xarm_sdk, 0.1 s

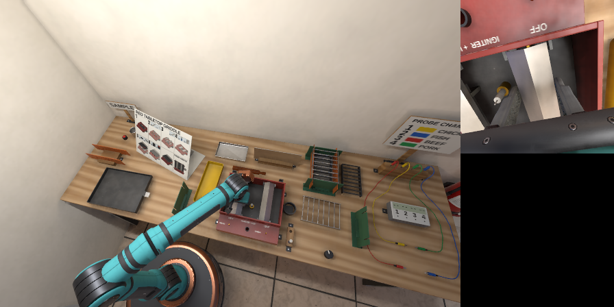R 533 -275 933, 0 0 -100, -11 99 0, 52. Base. Camera 240 -417 1957, 46 24 -86, 35 -94 -7
arm.set_servo_cartesian([532.8, -275.0, 932.9, -179.8, 0.1, -173.7])
arm.set_gripper_position(399)
base.move(0.0, 0.0, 0.0)

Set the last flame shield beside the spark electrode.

arm.set_servo_cartesian([533.0, -275.2, 927.5, -179.8, 0.3, -173.7])
arm.set_gripper_position(322)
base.move(-0.1, 0.3, 0.0)
